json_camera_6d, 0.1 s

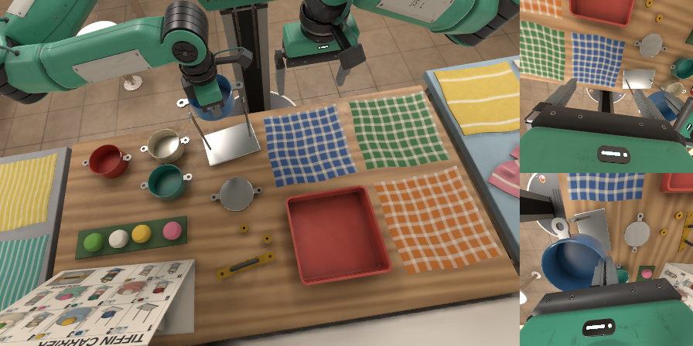R -108 -156 585, 6 35 93, 32 88 -35, 2. L 102 -181 476, 7 35 93, -99 16 1, 110. Base. Camera 763, -6 -36 -93
{"right": {"position": [-0.108, -0.156, 0.585], "rotation": [0.946, -0.320, 0.058, 0.319, 0.880, -0.351], "gripper": 0.002}, "left": {"position": [0.102, -0.181, 0.476], "rotation": [0.143, 0.922, -0.360, -0.988, 0.157, 0.010], "gripper": 0.110}, "base": [0.000, 0.000, 0.000]}

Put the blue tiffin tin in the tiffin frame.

{"right": {"position": [-0.101, -0.153, 0.602], "rotation": [0.945, -0.323, 0.054, 0.320, 0.881, -0.349], "gripper": 0.000}, "left": {"position": [0.101, -0.181, 0.475], "rotation": [0.143, 0.922, -0.361, -0.988, 0.157, 0.010], "gripper": 0.110}, "base": [0.000, 0.000, 0.000]}
